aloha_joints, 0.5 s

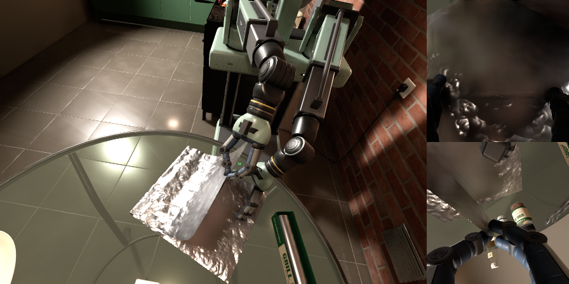R joints -8 94 101 -21 -60 -38, 711 -152 208, 60 -23 -77, 56 81 20, 0, tips 0 -15 144, 12 -4 145, -12 3 145. L joints -15 75 170 38 -53 18, 666 -120 17, 27 -59 -76, -93 -38 -4, 126, tips 0 75 146, 12 -74 147, -12 -75 146. Torso joints 568. Camera 975 -194 625, -65 -3 -76, -14 99 8
[-0.261, 1.305, 0.170, 0.671, -0.925, 0.320, 1.00, 0.000, 0.075, 0.146, 0.012, -0.074, 0.147, -0.012, -0.075, 0.146, -0.140, 1.643, 0.101, -0.365, -1.040, -0.669, 0.00, 0.000, -0.015, 0.144, 0.012, -0.004, 0.145, -0.012, 0.003, 0.145, 0.568]

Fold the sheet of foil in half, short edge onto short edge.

[-0.295, 1.295, 0.166, 0.657, -0.890, 0.342, 1.00, 0.000, 0.075, 0.146, 0.012, -0.074, 0.147, -0.012, -0.073, 0.147, -0.142, 1.667, 0.102, -0.344, -1.053, -0.677, 0.00, 0.000, -0.014, 0.144, 0.012, -0.004, 0.145, -0.012, 0.003, 0.145, 0.568]
